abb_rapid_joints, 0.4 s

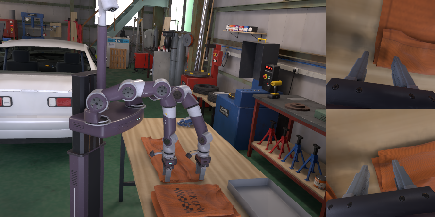R joints -28 67 5 102 32 8 -42, 381 0 856, -4 6 -100, -61 79 7, 51. L joints -10 86 -15 78 -5 34 52, 534 115 858, -4 5 -100, -61 79 7, 50. Torso joints 842. Base. Camera 934 -1387 1654, -38 88 -27, 91 41 7
T_ROB_R: MoveAbsJ [-28.1,66.9,4.7,102.2,32.5,7.6,-41.7], vmax, fine, tool0;
T_ROB_R: g_MoveTo 50.5;
T_ROB_L: MoveAbsJ [-10.2,85.7,-14.5,77.9,-4.8,33.8,51.8], vmax, fine, tool0;
T_ROB_L: g_MoveTo 50.4;
Set_torso [842.4];
Set_base [0.0,0.0,0.0];

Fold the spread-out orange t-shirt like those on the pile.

T_ROB_R: MoveAbsJ [-28.8,69.2,5.2,99.5,33.6,7.4,-42.1], vmax, fine, tool0;
T_ROB_L: MoveAbsJ [-9.7,87.3,-13.9,76.8,-4.5,32.3,51.2], vmax, fine, tool0;
